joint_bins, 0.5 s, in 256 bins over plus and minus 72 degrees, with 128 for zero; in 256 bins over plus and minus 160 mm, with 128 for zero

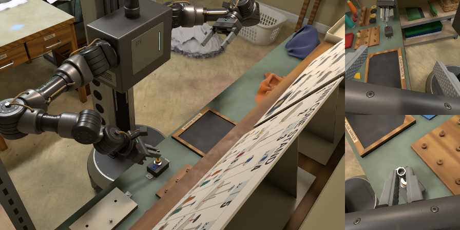R joints 120 87 -117 123 -43 21 -105, 453 -357 98, 38 67 -64, 87 -49 0, 13. L joints 86 43 -39 125 -65 32 -104, 397 89 309, -9 -87 -48, -89 29 -36, 110. Torso joints 581. Base. Camera 913 -952 980, -41 61 -68, 81 58 4

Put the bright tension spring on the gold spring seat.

125 131 126 128 135 129 125 22 128 128 128 128 128 128 128 255 128 128 128 128
